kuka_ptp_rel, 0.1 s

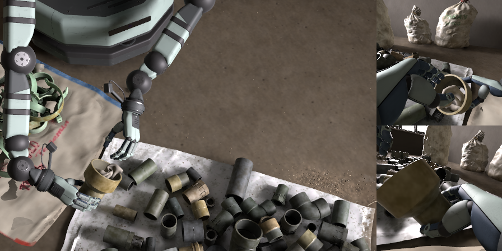R joints 53 31 83 15 -21 -54 -46, 622 -308 43, 12 73 -67, 96 7 26, 61, tips 13 4 104, 17 77 105, 3 78 105, -10 71 102. L joints 71 -2 76 64 -2 27 -34, 579 -219 149, 13 -80 -59, -99 -4 -16, 32, tips 13 -17 104, 18 -62 105, 3 -62 105, -11 -62 102. Torso joints 7. Camera 1270 -481 1555, -41 30 -86, 49 87 7

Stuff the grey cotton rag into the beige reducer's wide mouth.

R: GRIP(46.0)
L: PTP_REL {A1 -0.42, A2 2.18, A3 1.19, A4 3.46, A5 0.85, A6 -0.33, A7 2.14}
L: GRIP(32.5)
